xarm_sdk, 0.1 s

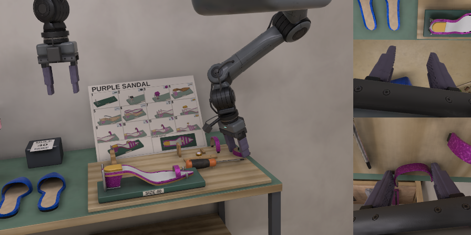R 323 -368 28, -9 -26 -96, 95 -32 0, 65. L 509 175 335, 1 -1 -100, -71 -71 0, 56. Base. Camera -415 716 504, 67 -70 -25, -74 -67 -7
right.set_servo_cartesian([323.4, -368.5, 27.5, -179.9, 16.1, 71.4])
right.set_gripper_position(586)
left.set_servo_cartesian([509.1, 175.3, 334.5, -179.9, -0.5, -45.1])
left.set_gripper_position(506)
base.move(0.0, 0.0, 0.0)

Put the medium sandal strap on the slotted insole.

right.set_servo_cartesian([323.8, -365.5, 42.6, -180.1, 15.5, 71.4])
right.set_gripper_position(561)
left.set_servo_cartesian([509.1, 175.1, 334.5, -179.9, -0.5, -45.2])
base.move(0.0, 0.1, 0.0)
